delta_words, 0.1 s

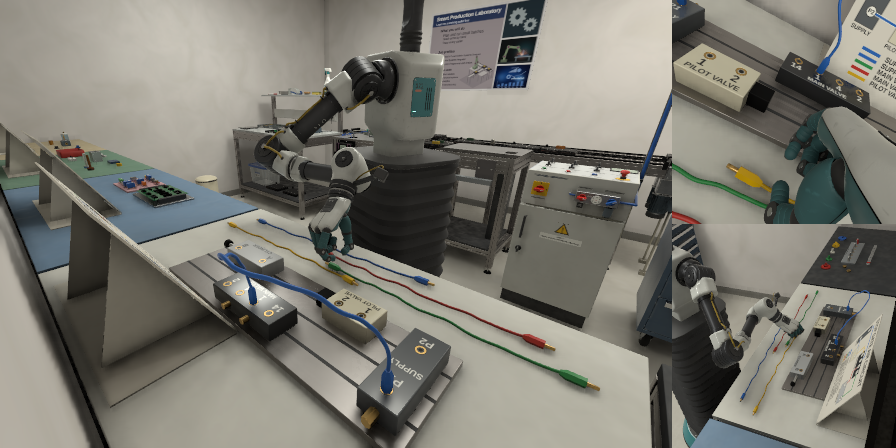R 7 337 610, 18 97 -18, -67 -2 -74, 12, tips 17 28 106, 17 67 108, 6 43 74, -10 41 66, -21 39 59. Base. Camera 385, 0 38 92, 100 0 0

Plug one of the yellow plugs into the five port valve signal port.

R right 10 down 17 near 7 tipnear 4 cw 1 tipright 6 open 1t500500500i499501500m500500500r500500500l500500500 B500500500
